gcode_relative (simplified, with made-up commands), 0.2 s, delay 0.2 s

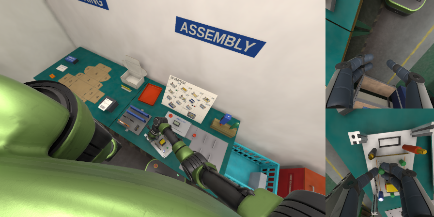R 306 179 64, 0 -1 -100, 89 -45 0, 3, tips 0 -10 146, 12 11 147, -12 9 147. L 125 635 150, 0 0 -100, -97 -23 0, 29, tips 0 24 145, 12 -22 146, -12 -22 146. Base. Camera 94 28 1015, 45 17 -87, 36 -93 0

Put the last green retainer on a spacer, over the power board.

T1 G91 G1 X0.0 Y0.0 Z0.0 A0.0 B0.0 C0.0 S0.0
T2 G91 G1 X0.0 Y0.0 Z0.0 A0.0 B0.0 C0.0 S29.6
